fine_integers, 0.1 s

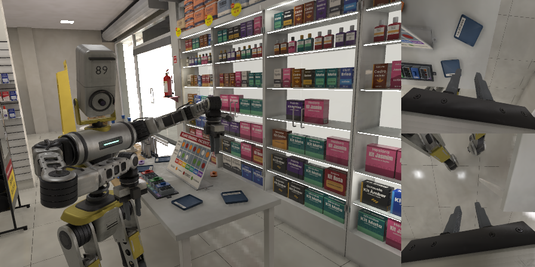R 266 -68 101, 0 0 -100, 26 96 0, 32. L 412 313 264, -1 -1 -100, 79 -61 0, 32. Base. Camera 983 -721 589, -52 83 -20, 85 52 -5
26617,-6820,10105,-4160,-31113,17,3190,41158,31295,26396,28146,13847,-125,3195,0,0,0

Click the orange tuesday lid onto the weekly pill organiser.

26626,-6828,10102,-4163,-31117,21,3190,37053,33251,24730,25200,18618,-324,3195,7,-8,-4
